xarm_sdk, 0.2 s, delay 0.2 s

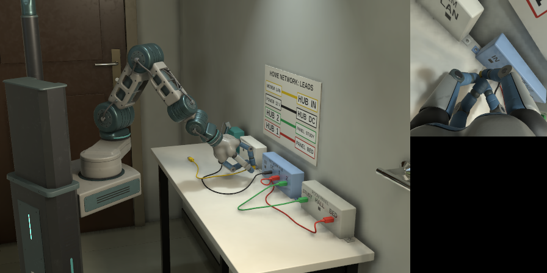R 467 -319 52, 62 -37 -69, -52 -86 0, 10, tips 0 -10 156, 22 0 158, 0 19 162, 12 0 137. Base. Camera -939 -1351 666, 72 63 -28, 66 -75 0
arm.set_servo_cartesian([466.6, -319.2, 52.3, 179.8, -46.1, -31.0])
arm.set_gripper_position(51)
arm.move_thumb(0.0, -10.0, 156.1)
arm.move_index(22.3, 0.0, 157.6)
arm.move_middle(0.0, 18.6, 161.9)
arm.move_ring(11.7, 0.0, 137.2)
base.move(0.0, 0.0, 0.0)

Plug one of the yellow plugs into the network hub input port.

arm.set_servo_cartesian([478.4, -328.9, 49.0, 179.6, -46.3, -31.1])
arm.set_gripper_position(0)
arm.move_thumb(0.0, -2.5, 151.9)
arm.move_index(22.7, 0.0, 157.2)
arm.move_middle(0.0, 5.6, 156.0)
arm.move_ring(11.3, 0.0, 136.9)
base.move(0.2, 0.0, 0.0)
